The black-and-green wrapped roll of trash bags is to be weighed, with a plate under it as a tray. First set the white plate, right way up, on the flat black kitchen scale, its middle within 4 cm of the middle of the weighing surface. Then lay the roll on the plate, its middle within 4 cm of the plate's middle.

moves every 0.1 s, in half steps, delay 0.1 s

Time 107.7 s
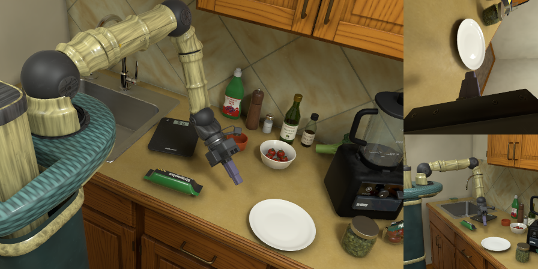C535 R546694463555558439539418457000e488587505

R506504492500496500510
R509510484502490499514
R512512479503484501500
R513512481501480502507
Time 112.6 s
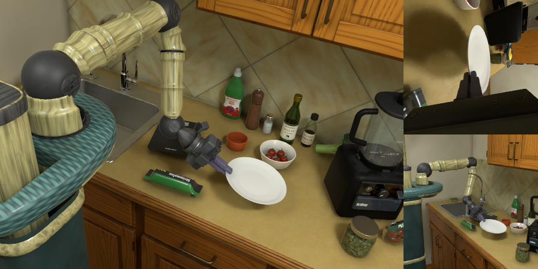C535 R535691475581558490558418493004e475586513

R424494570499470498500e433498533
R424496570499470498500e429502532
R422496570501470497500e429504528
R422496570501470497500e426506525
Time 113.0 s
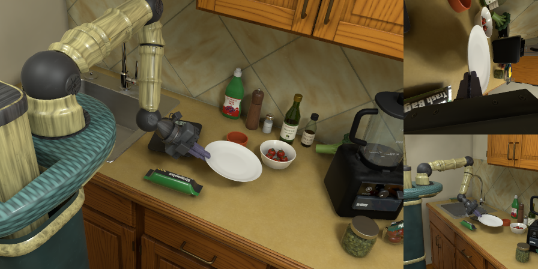C535 R518691491581558509558419507004e461586519

R422500570499470498500e423502523
R422500570499472498500e422500520
R420504571501472497500
R420506571501470497500
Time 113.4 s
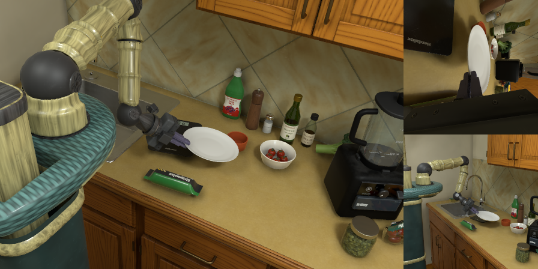C535 R503691504578558524555419518004e449586523

R420510569501472497500
R420514569501480497500
R423522566501488497500
R435532553
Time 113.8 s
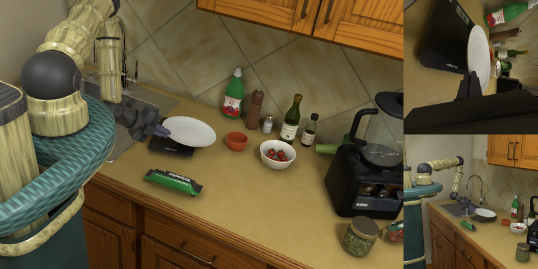C535 R484694521572558539550418529004e429588525

R453540537502496499500
R477538518
R494534506
R498528501e507530502
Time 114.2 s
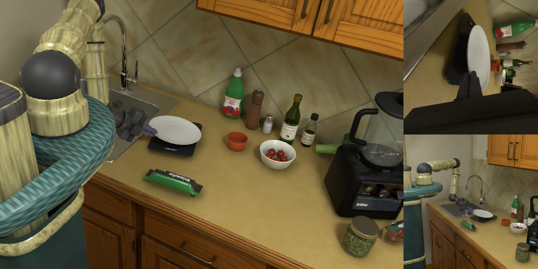C535 R476701528571558541550418530004e424593525

R499524498e507526502
Re504514501
R502504499500500500500
R500500500
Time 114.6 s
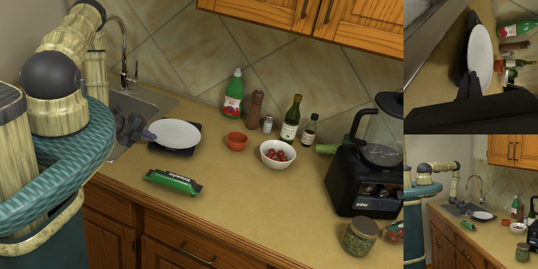C535 R475707528571557541549418529004e425599525

hold
R500500500499502503514
hold
R502500499500500500500
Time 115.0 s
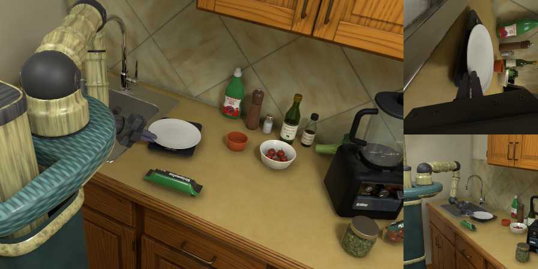C535 R475707528571557541549418529016e425598525

hold
R497498499
R487492492
R476486485
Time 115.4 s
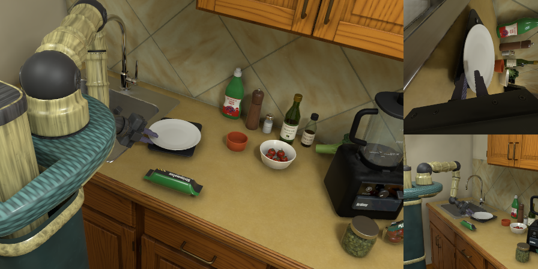C535 R475707528571557541549418529018e425598525

R472476473503502501500
R473468465507508502508
R488468458516520505500
R504470454526534508507
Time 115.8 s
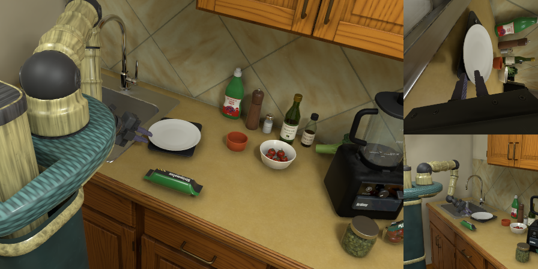C535 R470701522572557540552418524026e422594525

R513476456531542511500
R512480460533544510508
R513482464535544509500
R513482464535544511507
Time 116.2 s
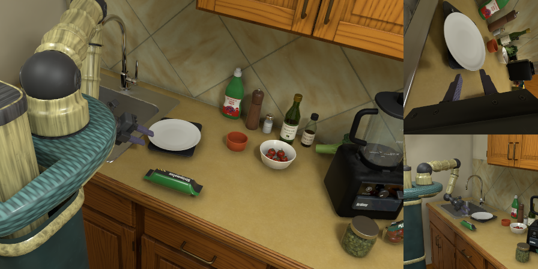C535 R472697514578555531559420492041e427593525

R515484463534544512500
R517486463534544512508e554484497
R515486463533544510500
R515486463535544509507
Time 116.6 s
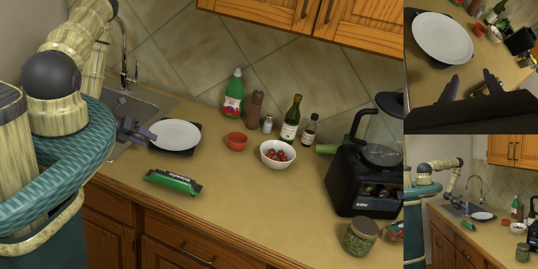C535 R475693505581555518556434449056e439589524

R517488463535544511500
R517490463534544512508
R518490465533544510500
R516492465533544510507
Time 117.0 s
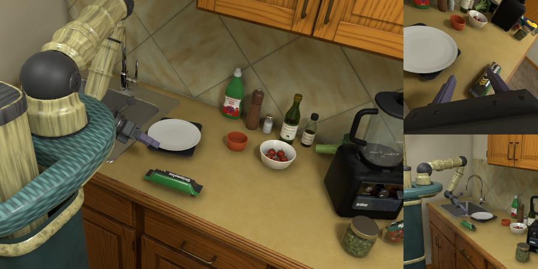C535 R478691498581558507541453422071e447586523

R516492465534544512500e570484477
R518494465535542511500
R520496466535542511500
R518498466534544512500
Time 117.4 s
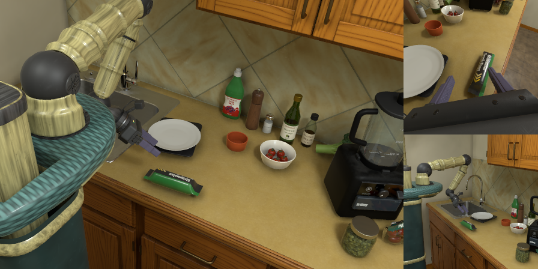C535 R482689490576565497511482402078e465581517

R518500466534544512500
R520502466534544512500
R522508465531540511500
R523514469526532508500
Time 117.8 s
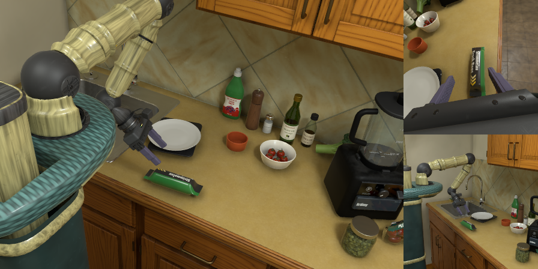C535 R486689483569572491483504401078e476579511

R522520476516522505500
R516522486508512504500
R508516493503504501500
hold
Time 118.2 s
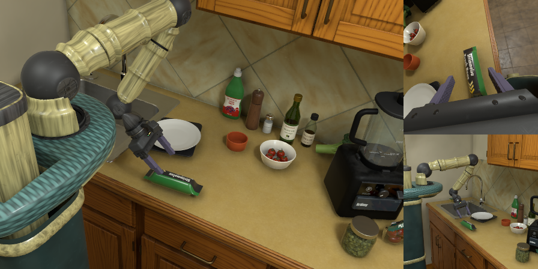C535 R491694478563577489465516407078e488582504

R500500500
hold
R500502500
R504512501
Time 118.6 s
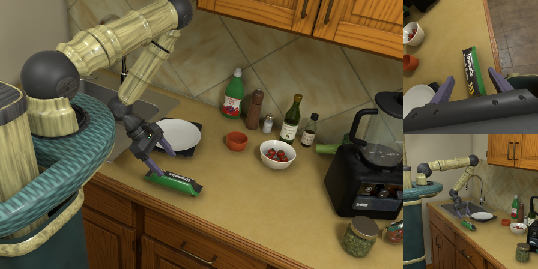C535 R491694478563577489466516407078e488582504

R507526502
R511542501
R515554499e517554494
R517552501
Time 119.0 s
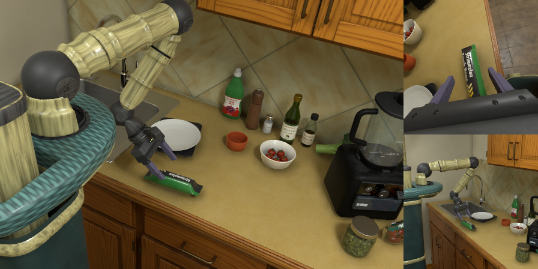C535 R492700478564576489466516407078e489587504

R516544499
R512534498
R509524497
R506514498
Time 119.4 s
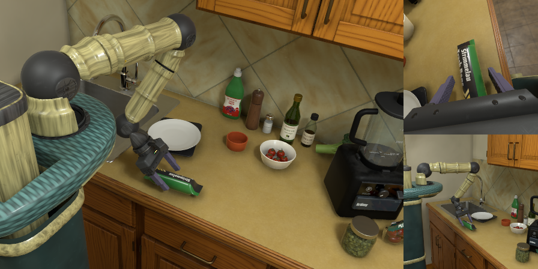C535 R496710478564576489466516407078e492598503

hold
hold
R498498501500498500460
R500498500500498500460
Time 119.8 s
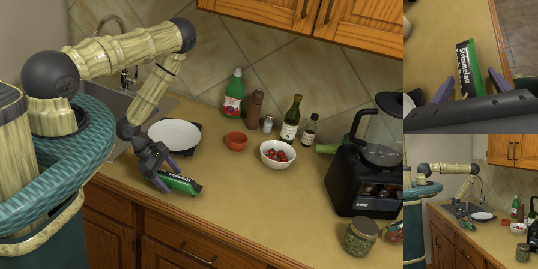C535 R496711478564577489466516407078e492598503

R500498500500500500460
R500500500500500500460
R500500500500500500490
R500500500500500500490
R500496500500500500490
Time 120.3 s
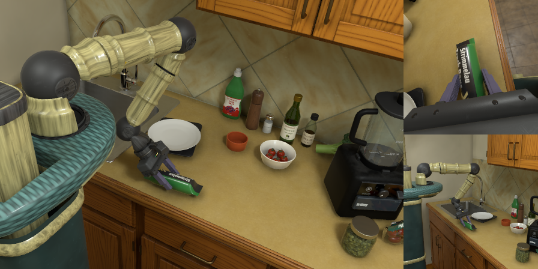C535 R496711478564576490466516407050e492598503

R500484500
R501466502
R499448509
R499436517
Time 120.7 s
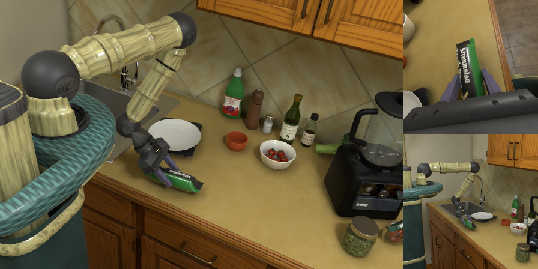C535 R497707478563577490466516407050e492595503

R499444517
R500460513
R500480506
hold
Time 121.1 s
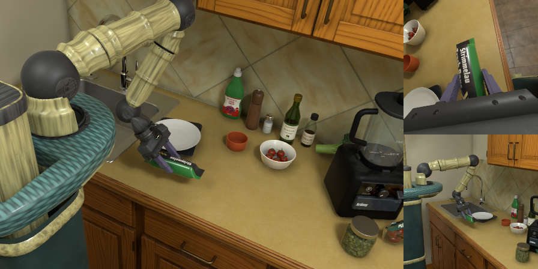C535 R496696482563577490466516407050e490581503

hold
R501494515
R499490530502496499500
R497486549500488500500
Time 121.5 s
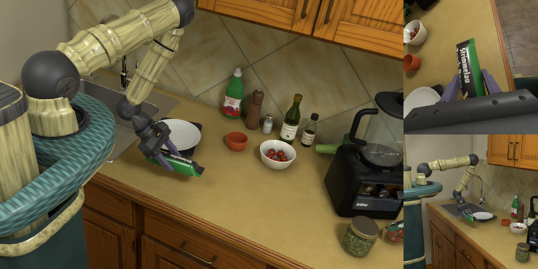C535 R497696484564577490467516407050e489580503

R498486564500480500500
R499486574500474500500
R499488578500468500500
R497490581502466499500e485484505
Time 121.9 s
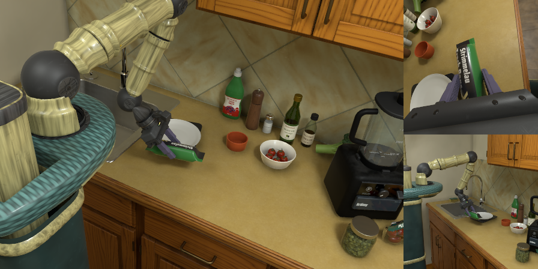C535 R496693498564577500482516403050e484575505

R497490579502466499500e485486505
R497494579500466500500
R496498582500466500500
R496500582500466500500
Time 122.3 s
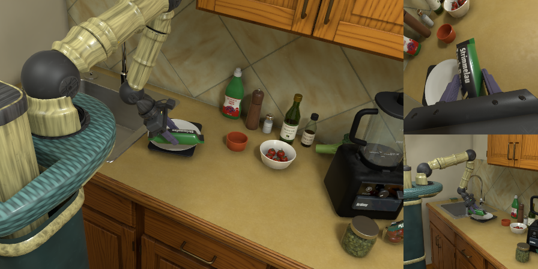C535 R496692515562577517507516401050e480572507

R496504582500466500500
R496512582502470499500
R495520580502476499500
R497532560500486500500
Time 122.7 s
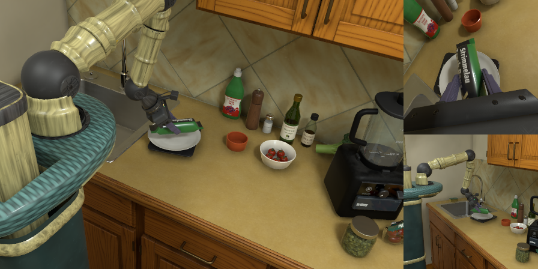C535 R495694533557577531530516406050e476572509

R497538537500494500500
R499534515
R499526503
R499522498
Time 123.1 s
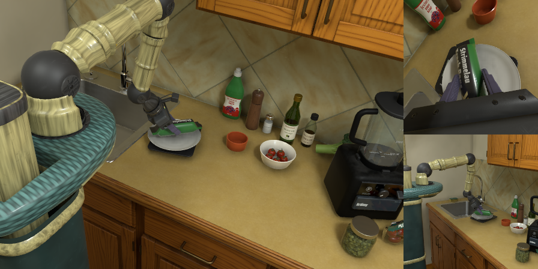C535 R495703540555577533534516407050e475581512

R499520498
hold
R500506500
hold
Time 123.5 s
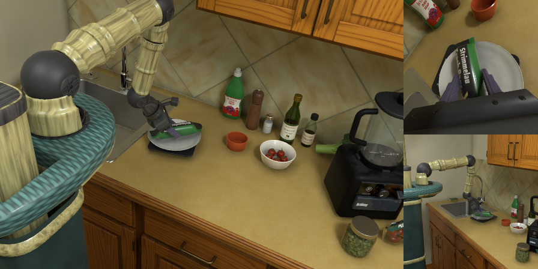C535 R495705540556576533534516407050e475583513

hold
R500500500500500500500
hold
hold
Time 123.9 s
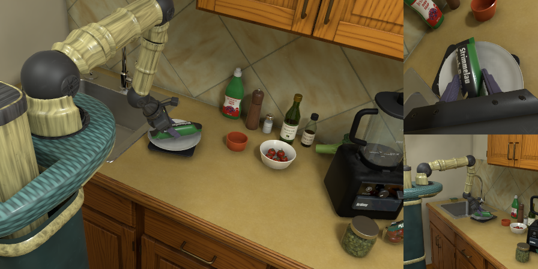C535 R495705540556576534534516407050e475583513

hold
R500498500
hold
hold
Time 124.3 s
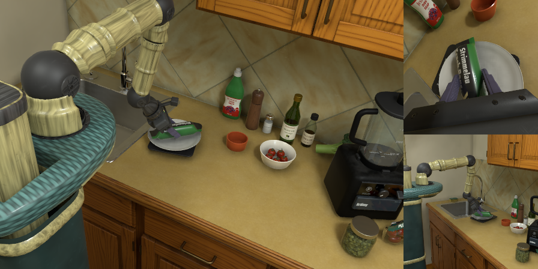C535 R495705540556576533534516407050e475583513

hold
R500500500500500500522
hold
hold
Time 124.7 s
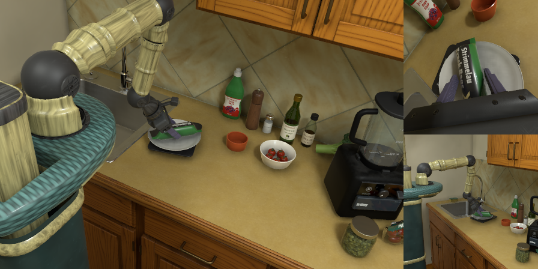C535 R495705540556576533534516407070e475583513

hold
R499496498
R494488496499500503500
R487476492499500503504
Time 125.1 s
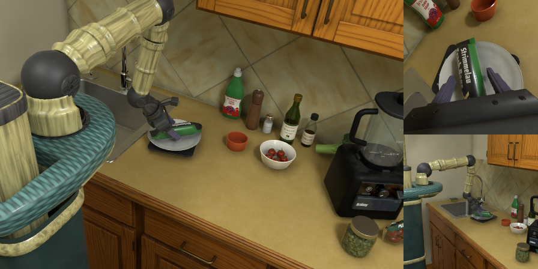C535 R494704540555577533534516407072e475582513

R478456486
R470438480
R463422477
R458416476
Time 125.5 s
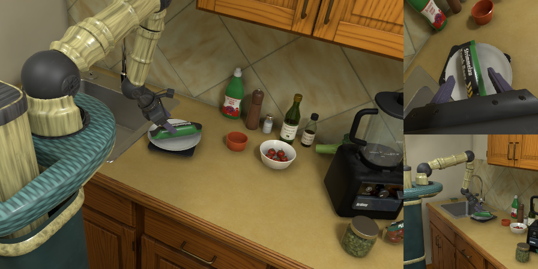C535 R489693537555577533534516407076e473574512

R461422477
R465436478500500500503
R473454484
R482472491
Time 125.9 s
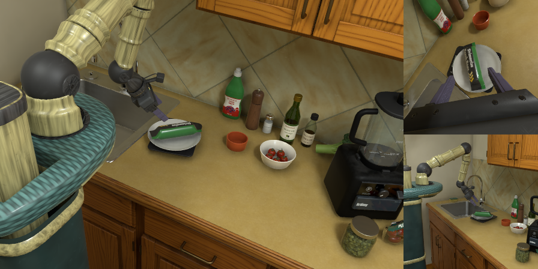C535 R481677532554577533534516407079e466556508

R492486496
hold
hold
hold
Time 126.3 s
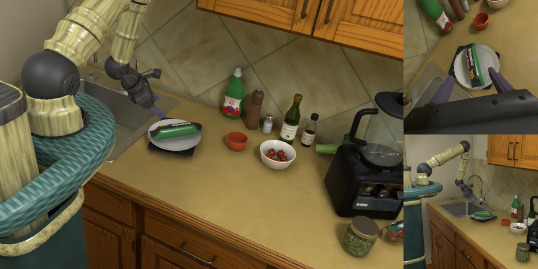C535 R480675531554577533534516407079e465554507

hold
hold
hold
hold
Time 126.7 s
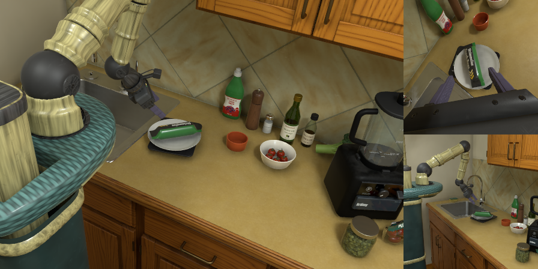C535 R480676531555577533534516407079e465554507

hold
hold
hold
hold
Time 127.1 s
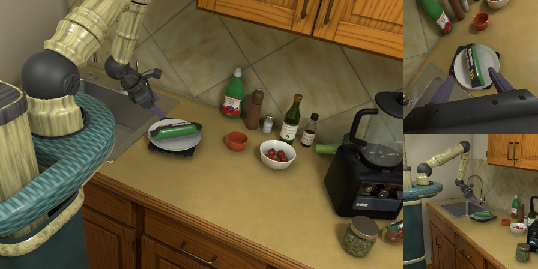C535 R480676531555577533534516407079e465554507

done
